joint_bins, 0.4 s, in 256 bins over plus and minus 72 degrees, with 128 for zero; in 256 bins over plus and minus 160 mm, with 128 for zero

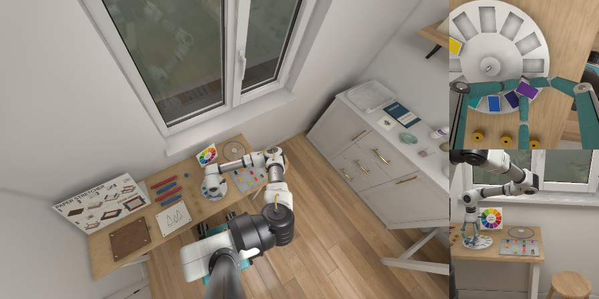R joints 57 34 -98 108 -126 75 92, 319 -50 789, 1 0 -100, -98 19 0, 20, tips 0 -15 198, 15 8 199, -15 8 199. Torso joints 490. Base. Camera 37 -27 1996, 44 -15 -89, -33 -94 0

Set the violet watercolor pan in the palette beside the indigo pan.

127 128 128 126 127 127 127 7 128 128 128 128 129 128 129 128 128 128 128 128 128
